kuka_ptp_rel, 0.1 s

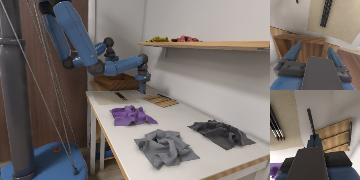R joints -1 22 84 0 -99 -89, 597 -205 54, 13 1 -99, 99 -1 13, 7. L joints -27 14 114 -5 -114 -74, 489 29 148, 25 -4 -97, -96 14 -26, 94. Torso joints 629. Base. Camera -46 -1047 336, 55 80 -25, 83 -54 8

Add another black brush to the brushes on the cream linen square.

R: PTP_REL {A1 -1.68, A2 -2.10, A3 3.20, A4 -0.41, A5 -2.08, A6 2.74}
R: GRIP(0.0)
